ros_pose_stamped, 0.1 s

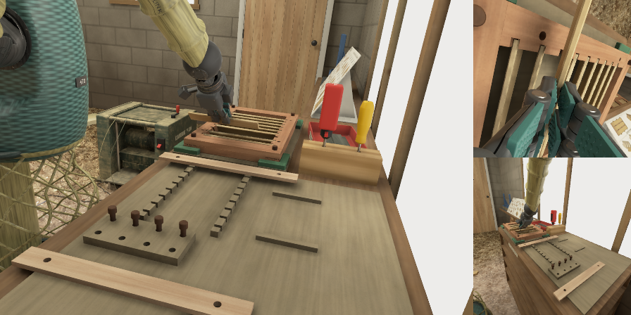R 615 -52 102, 15 69 -71, 14 69 71, 5. Base. Camera 693 -976 344, -3 93 -36, 100 6 7
pose: {position: {x: 0.6149, y: -0.0525, z: 0.1022}, orientation: {x: 0.095, y: 0.919, z: 0.381, w: 0.041}}
gripper: {position: 0.0052}
base: {forward: 0.0000, left: 0.0000, turn_left: 0.000}

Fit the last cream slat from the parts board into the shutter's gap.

pose: {position: {x: 0.6317, y: -0.0537, z: 0.0990}, orientation: {x: 0.093, y: 0.919, z: 0.382, w: 0.035}}
gripper: {position: 0.0000}
base: {forward: -0.0002, left: 0.0000, turn_left: 0.000}
